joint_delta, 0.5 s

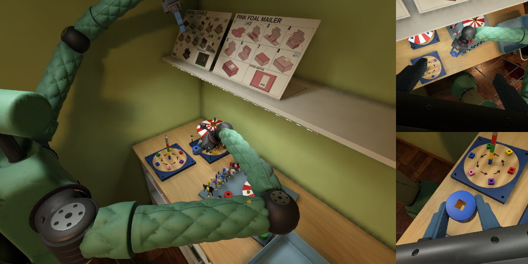R joints 89 47 -96 103 -49 67 -75, 711 -97 242, -35 62 -70, 87 49 0, 43. L joints 131 22 -87 75 127 -95 18, 740 -32 835, 12 -33 -94, -71 -69 15, 110. Torso joints 733. Base. Camera 88 -685 968, 60 55 -58, 66 -75 -4

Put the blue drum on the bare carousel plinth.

R516398497492490435582490 L501499500499500500500500 T499 B500500500
